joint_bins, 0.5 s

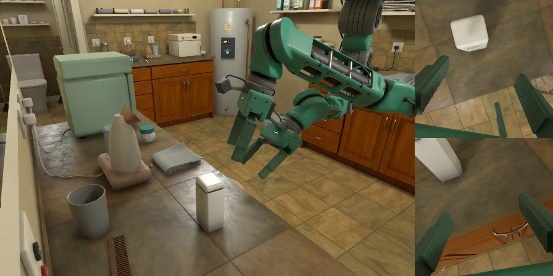R joints -32 -16 32 90 138 69 14, 537 0 74, 78 9 -62, 7 -100 -6, 91. L joints -16 17 53 45 137 118 -45, 630 75 183, 34 -3 -94, -32 -94 -8, 91. Torso joints 413. Base. Camera 880 589 459, -31 -86 -40, -94 34 -1

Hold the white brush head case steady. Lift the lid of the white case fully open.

117 187 93 67 92 51 198 223 129 164 94 114 127 101 210 223 128 128 128 128
